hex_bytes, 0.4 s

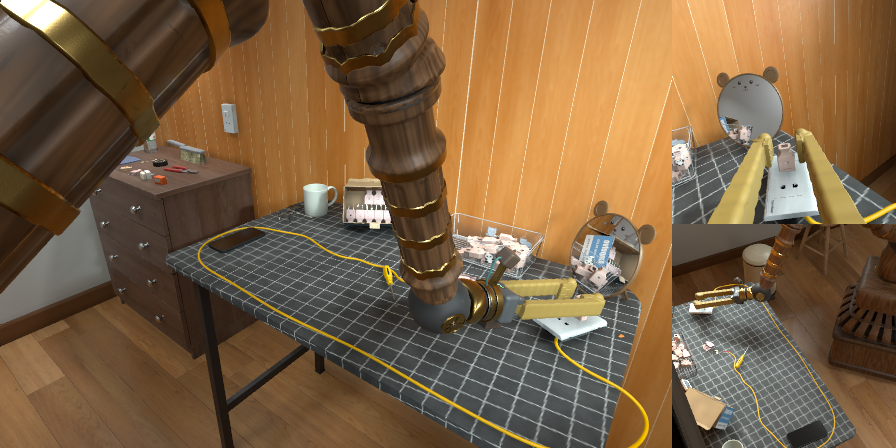R 444 438 654, 91 21 36, 36 -1 -93, 35. Camera 520, -1 40 92, 100 2 0

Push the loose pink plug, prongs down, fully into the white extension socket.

8B58027C07FE7AF7F993F
